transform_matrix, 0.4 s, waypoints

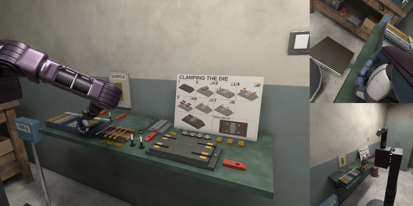R 349 -95 36, -20 2 -98, 10 99 0, 0, tips 15 31 90, 15 48 91, 5 36 62, -8 34 55, -18 33 50. Base. Camera -344 -832 469, 87 40 -29, 40 -92 -5
matrix: -0.975 0.103 -0.198 0.349 0.101 0.995 0.022 -0.095 0.200 0.001 -0.980 0.036; gripper: 0.000; thumb: 0.015 0.031 0.090; index: 0.015 0.048 0.091; middle: 0.005 0.036 0.062; ring: -0.008 0.034 0.055; little: -0.018 0.033 0.050
base: 0.000 0.000 0.000

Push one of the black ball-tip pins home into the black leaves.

matrix: -0.975 0.104 -0.196 0.359 0.102 0.995 0.021 -0.096 0.197 0.000 -0.980 0.036; middle: 0.005 0.036 0.063; little: -0.018 0.033 0.049
